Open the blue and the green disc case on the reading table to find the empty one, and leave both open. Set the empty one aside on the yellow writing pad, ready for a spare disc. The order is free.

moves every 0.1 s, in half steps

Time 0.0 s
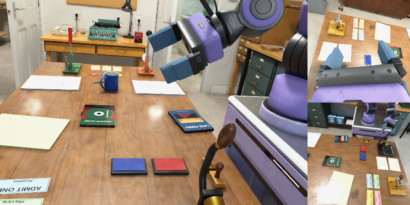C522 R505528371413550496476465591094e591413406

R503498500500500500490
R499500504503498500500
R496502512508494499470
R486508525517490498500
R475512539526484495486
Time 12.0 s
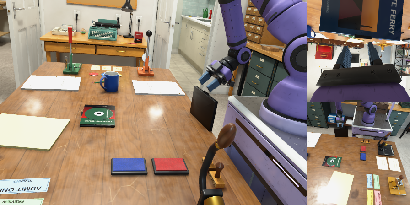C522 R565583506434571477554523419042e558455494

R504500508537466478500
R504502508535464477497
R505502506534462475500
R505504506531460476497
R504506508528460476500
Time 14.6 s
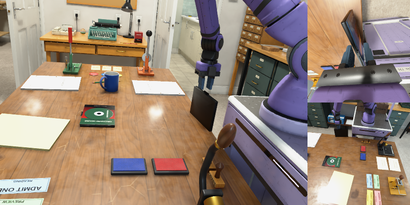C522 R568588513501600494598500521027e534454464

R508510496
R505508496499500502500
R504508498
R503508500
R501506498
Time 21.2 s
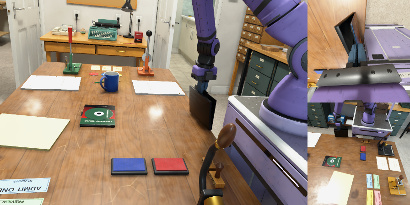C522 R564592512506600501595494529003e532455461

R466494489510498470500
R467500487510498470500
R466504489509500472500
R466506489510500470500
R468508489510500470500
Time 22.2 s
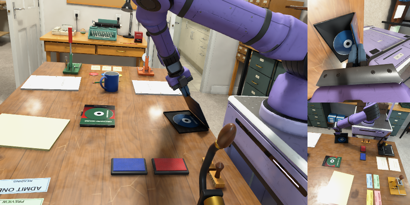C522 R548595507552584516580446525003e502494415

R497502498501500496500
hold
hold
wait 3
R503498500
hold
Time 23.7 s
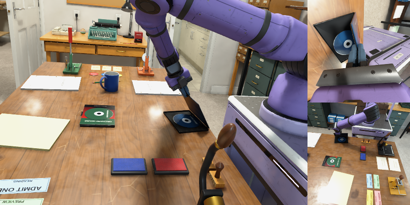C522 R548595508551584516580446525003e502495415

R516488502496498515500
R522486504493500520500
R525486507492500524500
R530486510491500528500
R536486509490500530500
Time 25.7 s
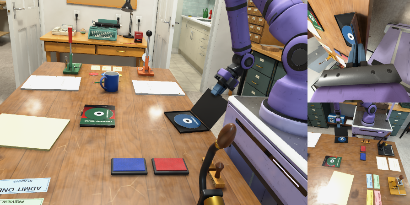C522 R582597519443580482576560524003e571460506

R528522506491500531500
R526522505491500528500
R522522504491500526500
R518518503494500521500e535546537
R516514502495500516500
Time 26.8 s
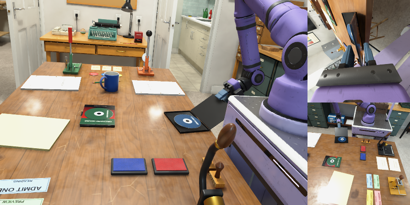C522 R588604521423559475556581517028e589478524

hold
hold
hold
R500498497
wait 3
R510492500
R518484503
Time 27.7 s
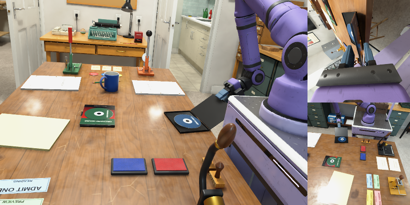C522 R589603521423559475556581517028e589478524

R516470505
R506458502500500500506
R478444496498502499500
R447440487497502498521
R421450482495506494500
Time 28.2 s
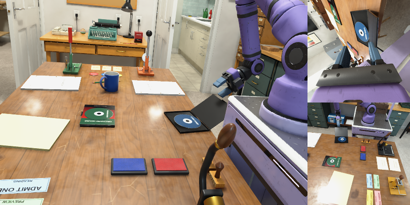C522 R582591520424560476558580515050e586466516

R407466480491512488500
R400478479488516486500
R397484480485516483500
R397488480485518483500
R396492478485520483500e432476438
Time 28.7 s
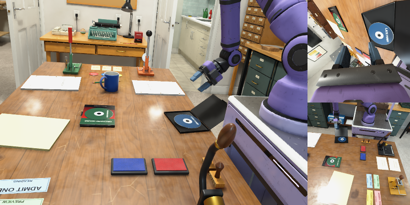C522 R557587516429567478569573498050e569455501

R399496478485522483500
R399498478485522483500
R399500478485524483500
R400502479485524483500
R399504478485526483500
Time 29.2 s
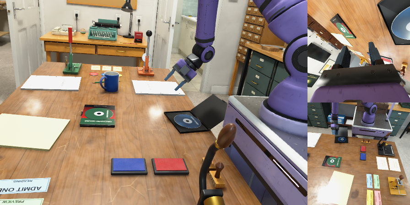C522 R526587510437576482577556470050e553451485

R399506478485528483500
R400508479483530482500
R397510480483532482500
R400510479485532483500
R401510478484532485500
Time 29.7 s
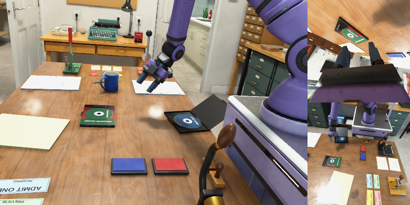C522 R498591504446583487572537441050e541453474

R400512479484534485500
R400516479485536483500
R399518478485538483500e447534460
R401518478485538486500e444540455
R402520481485540486500
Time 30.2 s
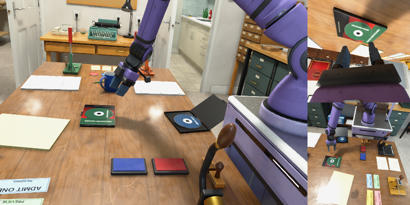C522 R470596499456589491551516416050e528461464

R402522481485540486500
R403526479488542486500
R405528480488542486500
R404536477488538489500
R412542481490532493500
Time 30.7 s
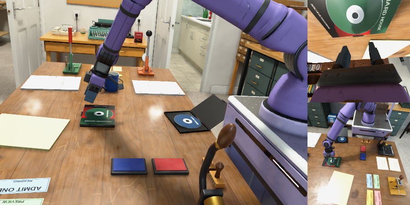C522 R443606494465594495518501402050e510480446

R431546485495520496500
R449546491
R469536494
R482520497
R492508497
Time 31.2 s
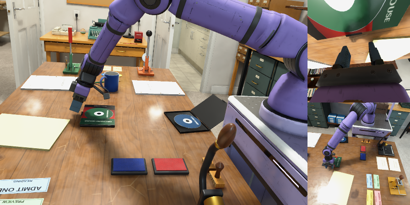C522 R432615492466594495513500401050e503496441

hold
hold
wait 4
R502496501
hold
hold
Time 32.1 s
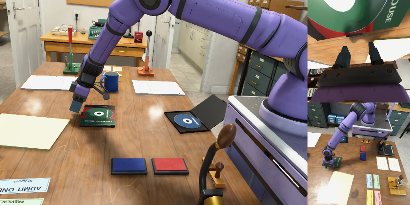C522 R432616492466594496512500401050e503496441

R503496500
hold
R503498500
R503504500
R502508501
R500516503
R502524504
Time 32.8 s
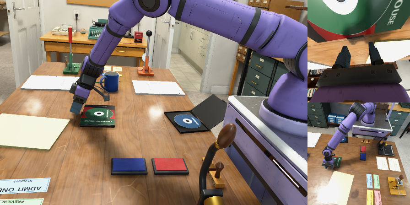C522 R432618493466594496512500401050e503498442

R506522502
R509514502500500500497
R512506501500500500497
R512502501
hold
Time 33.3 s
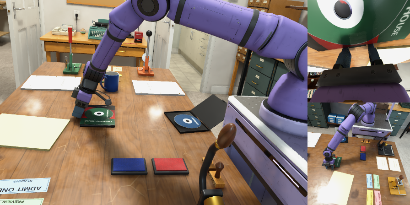C522 R434622494466594495512500401047e502500444

hold
R501498498502500501497
R501498498502500501496
R503496500500500500497
hold
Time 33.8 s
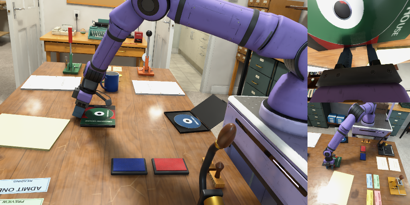C522 R434622494466594496512500401041e502500444

R501496498500500500497
hold
hold
R501492498
R498486499
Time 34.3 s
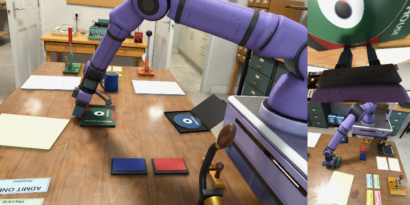C522 R434622494466594496512500401040e503500444

R490480497
R478476496500500503500e501498498
R466480495
R458484493
R450490490
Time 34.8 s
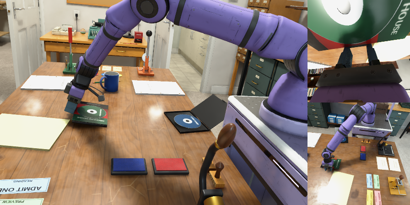C522 R425617492465594496512500401040e502501442

R448492493
R449494494
R449492491
R452492491
R456494492
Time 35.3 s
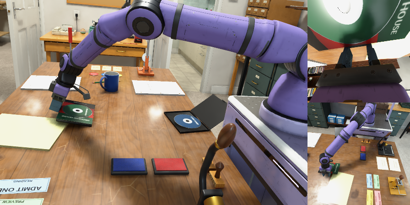C522 R411616491465594496512500401040e499513439

R463494492499500502500
R474492495
R484490498
R488486499500500503500
R496488499
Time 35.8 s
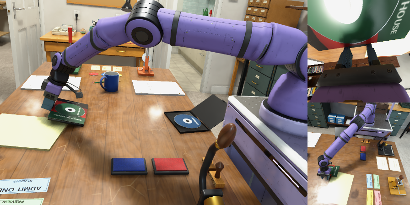C522 R405615490464593496512500401040e499519440

R498488499
R500490497
R500490497
R501490498
R500490500
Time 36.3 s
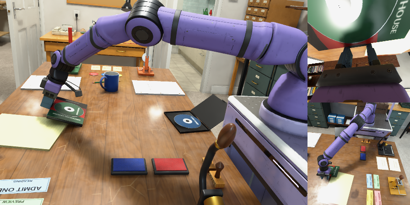C522 R404613490464593496512500401040e499518440

hold
hold
hold
R503490500
R503486500
R501482498499500502500
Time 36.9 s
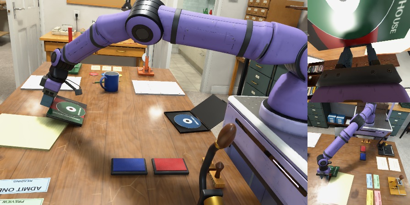C522 R404611490464593495512500401040e499517440

R501482498
R503482500
R504482498502500501500
R504480498
R504480498500500503500
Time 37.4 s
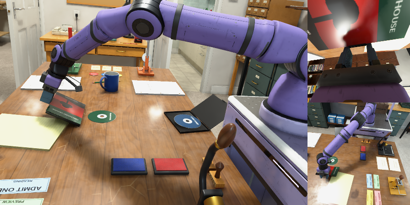C522 R404607490463593496512500401040e499513439

R507480500e504480505
R510476500
R519468502499500502500
R529462502499500504500
R539456505
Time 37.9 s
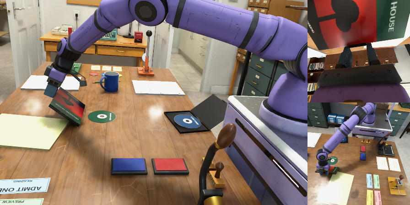C522 R409600491460592495512500401040e501503439

R548456504500500503500
R553454503500500507500
R553454500499498512500
R556452490497496518500
R558452476496496522500
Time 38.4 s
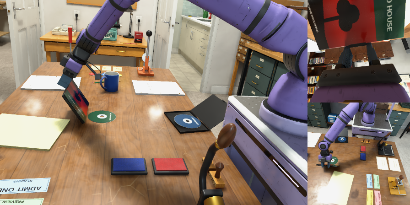C522 R423588490450586493514500401040e508481440

R563458467496496525500e560406550
R566470462496494525500e560422553
R569476462495494524500
R569480459495494524500
R567486461496494525500
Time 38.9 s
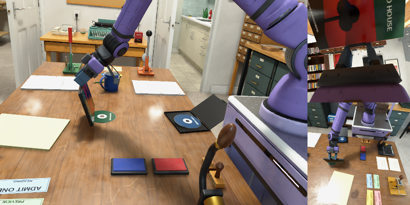C522 R440581479432572487518499402040e523460451

R569488459495494526500
R571490459495494526500
R567490461496494525500
R569496459496494515500
R570500458498494506500
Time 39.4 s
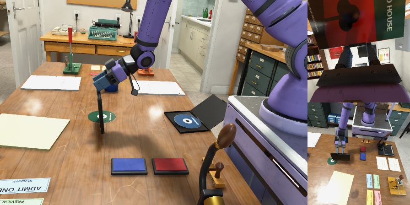C522 R459580468420556481523500403040e527455450

R571500456499494502500
R570504458500494500500
R567510458e499496484
R563512460500496500500e494502485
R550516468500494500500
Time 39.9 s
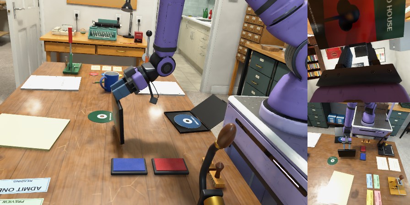C522 R477582457420556477527500404039e528452447

R538520476
R524516485500498500500
R516510489500498500500
R508504496
R504500498
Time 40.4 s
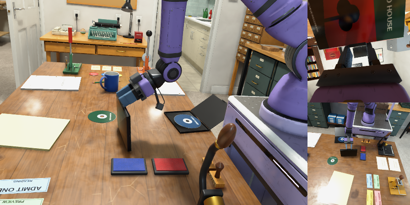C522 R481586454421556476529500404039e525455447

hold
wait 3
R501498498499500502500
R503498500499500504500
R503500500498500506500
R503500500498500506500
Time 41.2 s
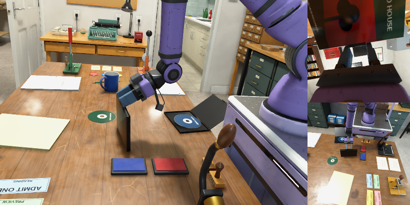C522 R481586454420554475529500404039e525457448

R503500500498500506500
R503500500500500507500
R503500500498500506500
R501502498
R501504498
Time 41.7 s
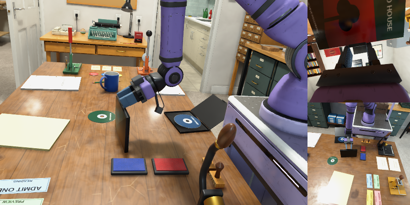C522 R481587455417549474529499404040e523459450

hold
R504504498500500500512
hold
hold
R501502498
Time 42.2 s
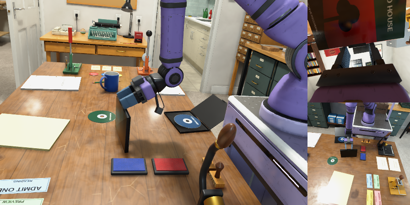C522 R481587454416549474529500404052e523460450

R501500498
R501490498
R503482500500500497497
R504478498494506491500
R505480496488512483497
R505488494482520474500
